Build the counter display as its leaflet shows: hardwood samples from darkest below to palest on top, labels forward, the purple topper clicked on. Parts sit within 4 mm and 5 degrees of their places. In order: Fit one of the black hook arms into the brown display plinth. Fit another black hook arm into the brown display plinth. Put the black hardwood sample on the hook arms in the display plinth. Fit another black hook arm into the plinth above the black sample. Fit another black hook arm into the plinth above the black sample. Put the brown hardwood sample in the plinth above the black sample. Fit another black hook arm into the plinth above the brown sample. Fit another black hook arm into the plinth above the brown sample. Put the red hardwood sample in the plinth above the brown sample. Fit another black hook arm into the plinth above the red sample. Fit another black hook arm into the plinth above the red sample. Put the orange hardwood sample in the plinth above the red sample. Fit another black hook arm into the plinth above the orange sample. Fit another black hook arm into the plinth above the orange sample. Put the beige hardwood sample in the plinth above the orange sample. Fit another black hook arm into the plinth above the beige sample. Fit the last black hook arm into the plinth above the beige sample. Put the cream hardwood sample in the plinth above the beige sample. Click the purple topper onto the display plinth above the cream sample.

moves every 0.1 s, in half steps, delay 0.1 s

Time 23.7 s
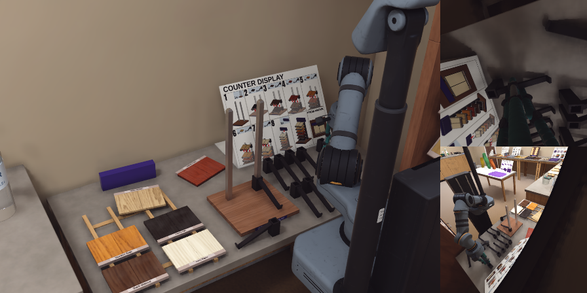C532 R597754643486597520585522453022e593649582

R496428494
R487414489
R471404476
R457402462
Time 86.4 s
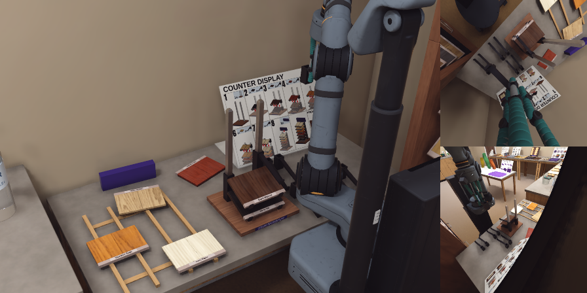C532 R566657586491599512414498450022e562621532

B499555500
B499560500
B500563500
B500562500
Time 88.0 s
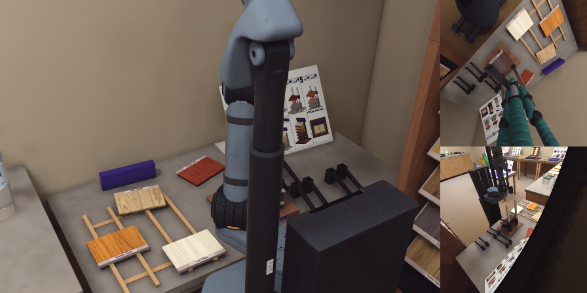C532 R515657556492599512414499449022e511621502

hold
R491510518
R482522536
R479526543
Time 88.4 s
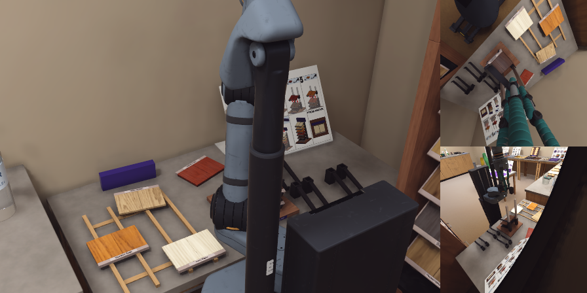C532 R513658558492599512414499449022e511621503

R481520538503500499500
R489508522
hold
R500498500
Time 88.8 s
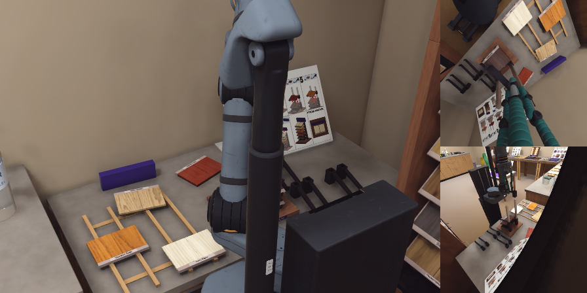C532 R510662565492599512414499449022e509624509

hold
hold
R499514504
R498528506
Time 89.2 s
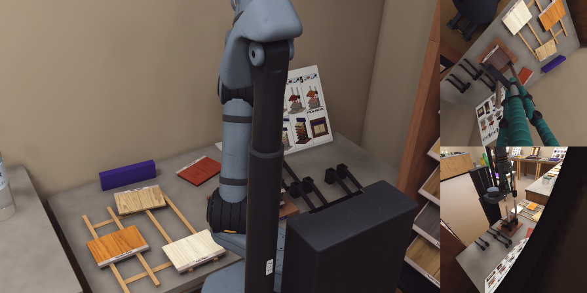C532 R510662564492599512414500449022e509624508

R499532504
R500530500
R501528498
R501532498
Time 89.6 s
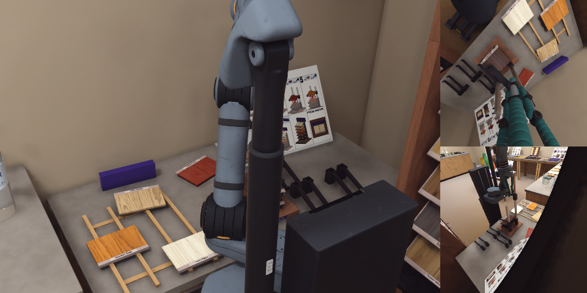C532 R510669565492599512414499449022e507625506

R500548500
R500566500
R500586500
R500602500501500498500e494526476
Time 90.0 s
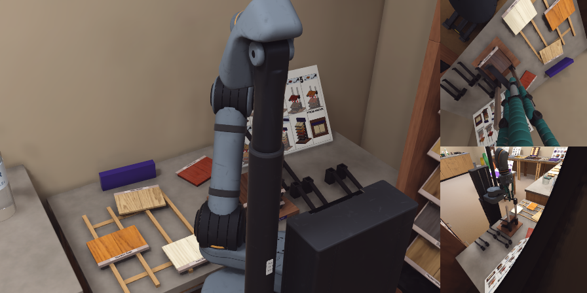C532 R510682565492599512414499449022e505627502

R500610500e497532480
R500612500
R500608500
R500600500
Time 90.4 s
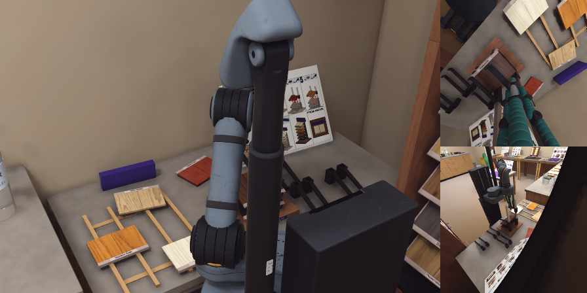C532 R510706565492599511414499449022e505633498

R500580500
R500556500
R500538500
R500528500
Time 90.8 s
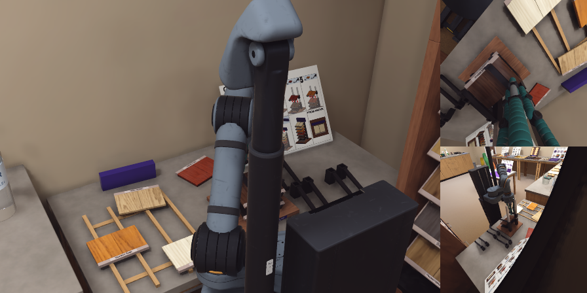C532 R510722565493599512414500449022e506638499

R500518500
R500508500
R500502500
hold
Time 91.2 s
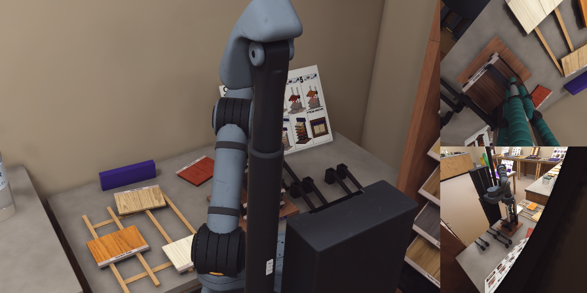C532 R510725565493599512414500449022e506639499

hold
R500500500500500500522
R500498500
R501496498
R501494498
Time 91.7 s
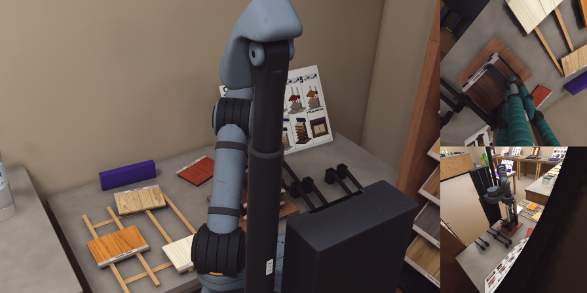C532 R510725565493599512414500449031e506639499

R501484498
R503472499
R503470497
R501474496
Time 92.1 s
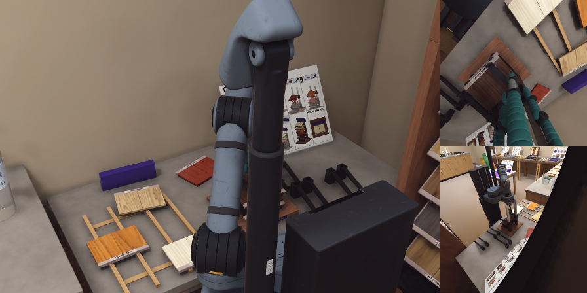C532 R510721564493599512414500449044e506637498

R499484497
hold
hold
hold
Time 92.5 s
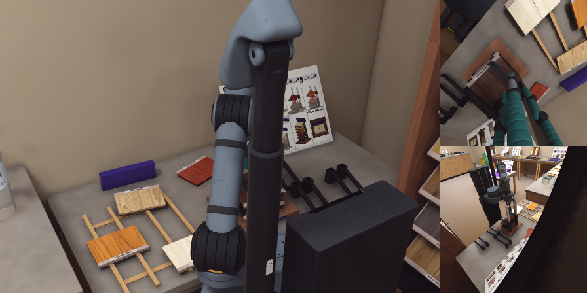C532 R510718564493599512414500449044e506636497

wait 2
Re497484503
Re495474507
Re496474505
Re497472507
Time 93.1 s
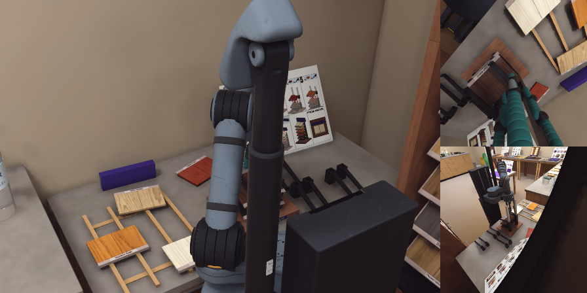C532 R510718564493599512414500449044e505633498

Re498472510
Re499476508
hold
R500500500
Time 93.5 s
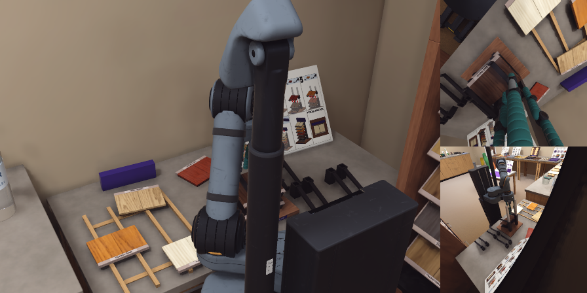C532 R510718564493599512414500449044e505628499

hold
Re513466510
Re519458512
hold
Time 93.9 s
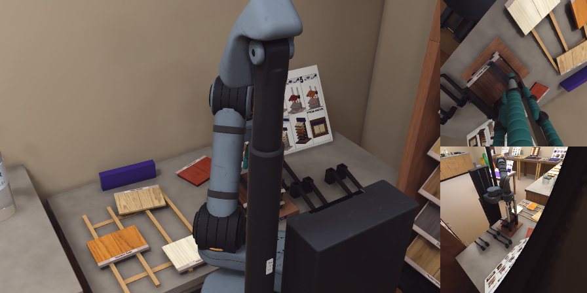C532 R510718564493599512414500449044e505625500

Re522488504
hold
hold
R500502500
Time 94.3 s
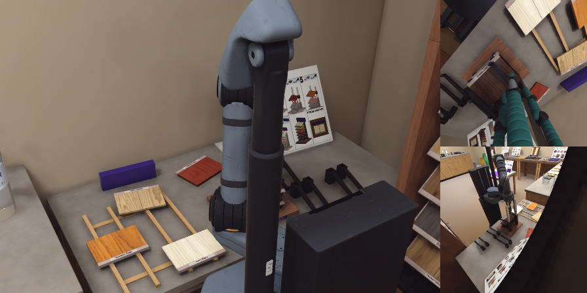C532 R510718564493599512414500449044e509621501

hold
hold
R500482500
R500464500
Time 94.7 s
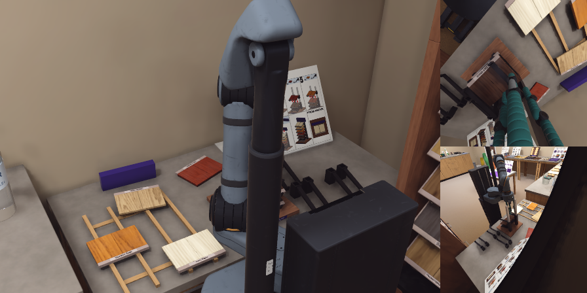C532 R510718564493599512414500449044e509621501

R500450500
R500444500
R500452500
R500464500
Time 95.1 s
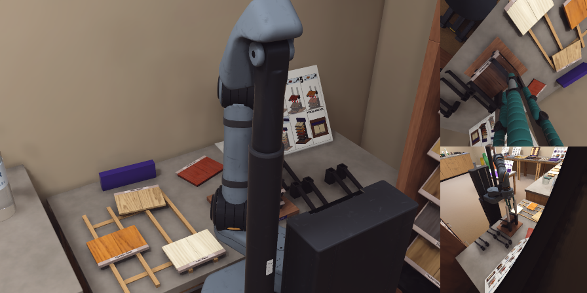C532 R510708564493599512414500449044e509620498

R500482500
hold
R499500502
hold
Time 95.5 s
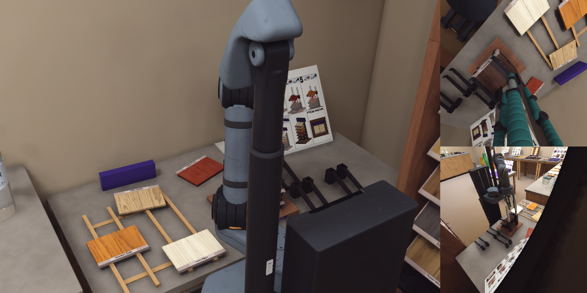C532 R510703564493599512414500449044e509619497

hold
R500490500e504488500
R500474500e504472500
R500462500e503460499
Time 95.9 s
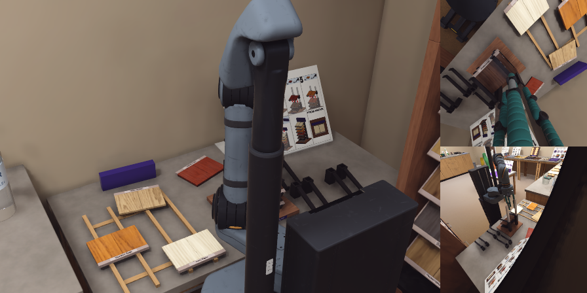C532 R510702564493599512414500449044e509619497

R501460498e502458501
R500470500e500466500
R500486500
hold
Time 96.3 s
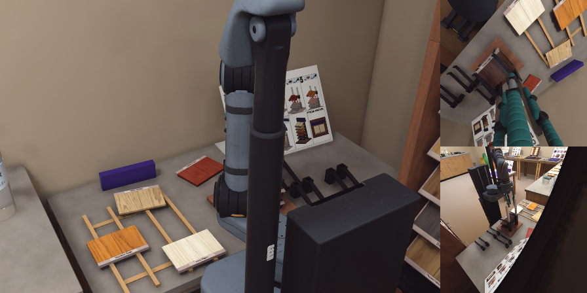C532 R511694564493599512414500449044e510610497

hold
hold
hold
hold
B500508500
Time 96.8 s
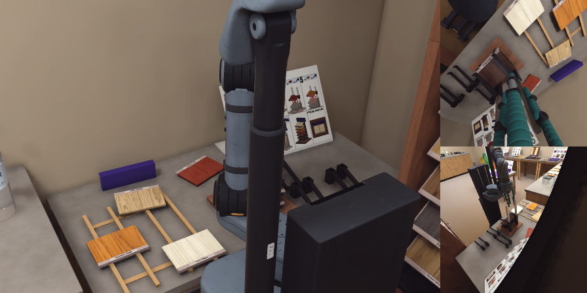C532 R510694564493599512414500449044e510610497

B500521500
B500531500
B500530500
B500518500
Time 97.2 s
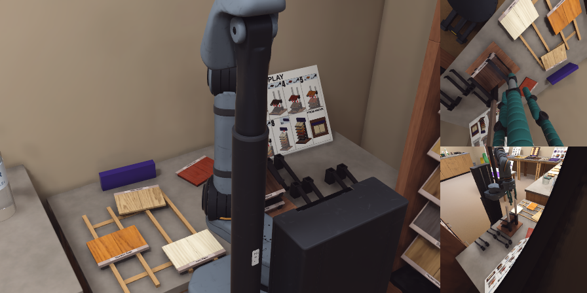C532 R502694559493599512414500449044e503610493

hold
hold
hold
hold
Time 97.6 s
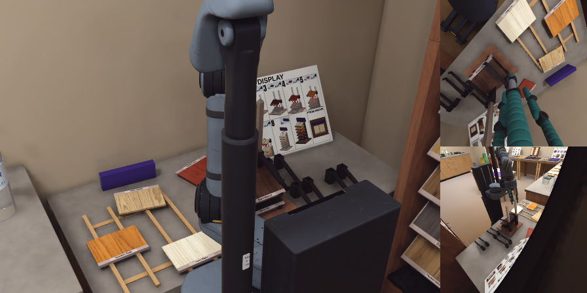C532 R500694558493599512414500449044e499610491

hold
hold
R481508505501498496500
R456516515503496493500
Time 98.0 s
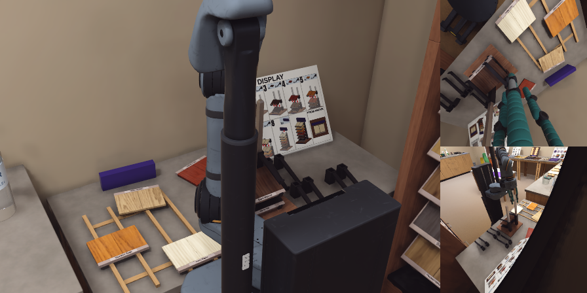C532 R500694558493599512414500449044e499610491

R434530537502494488500
R428542560504492484540
R425548578506492485540
R426552587508492486540
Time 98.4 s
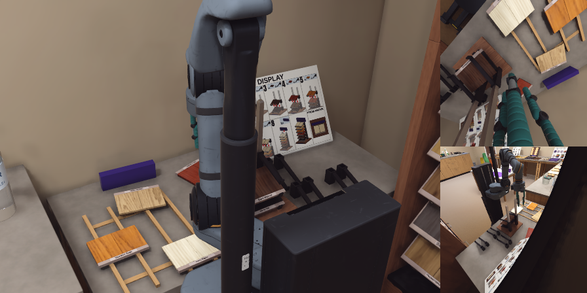C532 R486701567502599514417510445044e493613498

R430554591508490486540
R438558594508490484540
R454562598510490485540
R471568602510490485540
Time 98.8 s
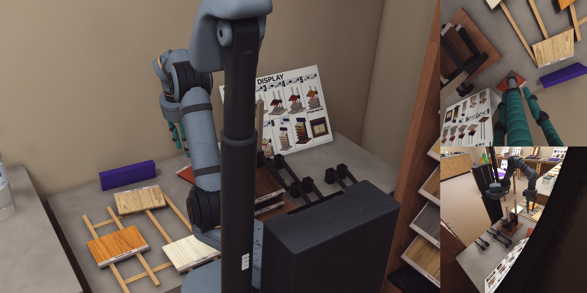C532 R471714587513597518423522440048e481624517

R496572604510490485540
R516576603512488485540
R538574596512490485540
R555572590512490485540
